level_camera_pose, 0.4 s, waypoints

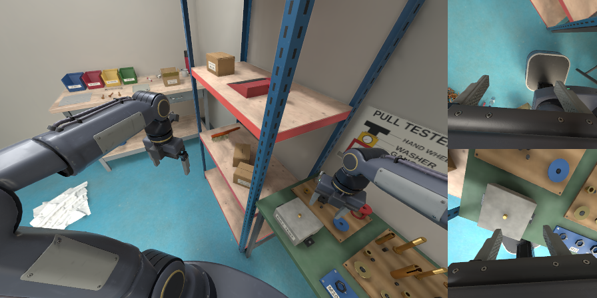R 338 492 257, 0 100 0, 80 0 -61, 68. L -180 399 358, 0 100 0, 95 0 -33, 110. Base. Camera 666, 0 66 75, 100 0 0
R584623314500600500580500439068 L455600340500600500595500467110 B500500500

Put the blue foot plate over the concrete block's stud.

R616649318500600500567500426068
